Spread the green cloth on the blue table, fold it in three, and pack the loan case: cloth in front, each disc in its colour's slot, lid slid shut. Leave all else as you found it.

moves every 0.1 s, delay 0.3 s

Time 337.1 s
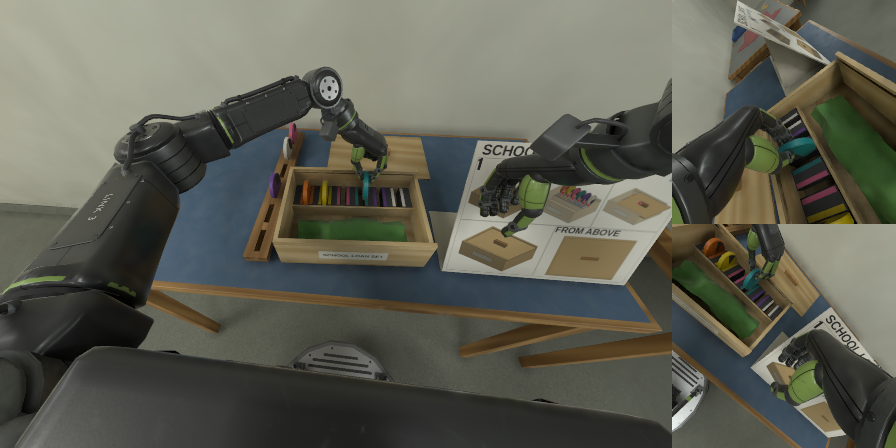C554 R567572306502598479490521597034t515523624i521571625m504571625r487572622l472574609e630544255 L520597360500600500400500504006t515464624i525443626m507442625r490457556l478458551e434555321

L498498499
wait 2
L499499499
L499501500500499500500
L498503501501498501500
L498508503501498502500
L498514505501498502500
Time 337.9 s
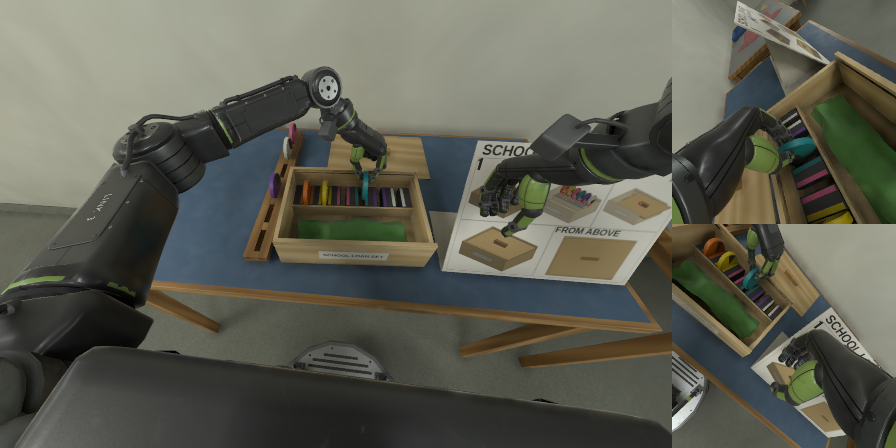C554 R567572306502598479490521597034t515523624i521571625m504571625r487572622l472574609e630544255 L519598360500600500400500503006t515464624i525443626m507442625r490457556l478458551e434555321

L499519505501498501500
L500522504
L499520502
L499514501
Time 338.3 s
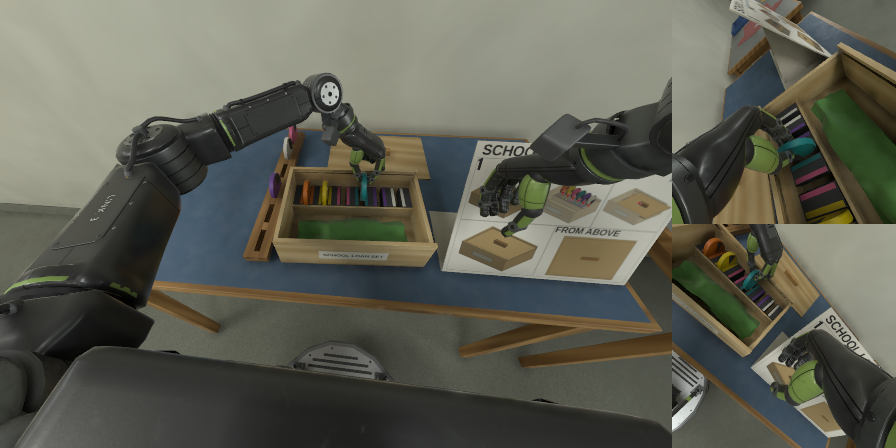C554 R567572306502598479490521597034t515523624i521571625m504571625r487572622l472574609e630544255 L519602362497600502400497501006t515464624i525443626m507442625r490457556l478458551e435557321

L499508500
hold
hold
hold
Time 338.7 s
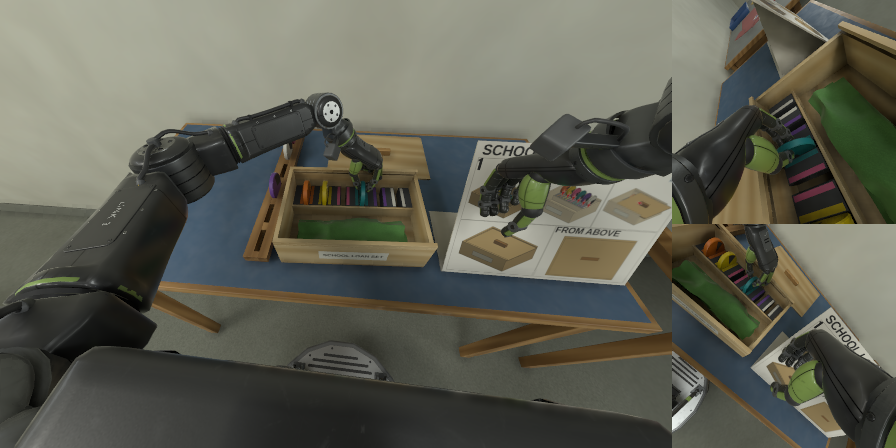C554 R567572306502598479490521597034t515523624i521571625m504571625r487572622l472574609e630544255 L519610363497600502400497500006t515464624i525443626m507442625r490457556l478458551e436561320

Lt503486495i497509497m499507496
Lt501495499i499503499m500503499
Lt500501500i500499500m500499500
Lt500503500i501497500m500497500
Lt500504500i500495500m500494500
Lt500505500i500492500m500494500r500500503l500502504
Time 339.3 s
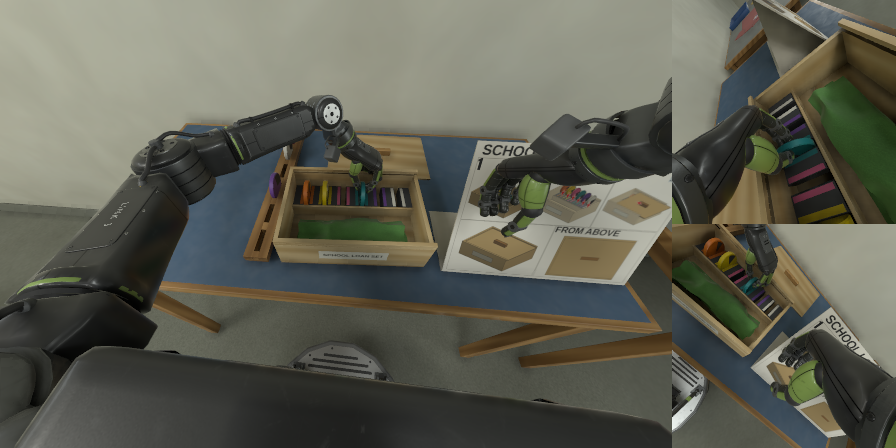C554 R567572306502598479490521597034t515523624i521571625m504571625r487572622l472574609e630544255 L519610363497600502400497500010t515466625i524442626m507441625r490457556l478458551e436561321

Lt500503500i499495500m500496500r500501504l500501503
Lm499499500r500502507l501502506
Lr500501504l500500503
Lr500500504l500500503
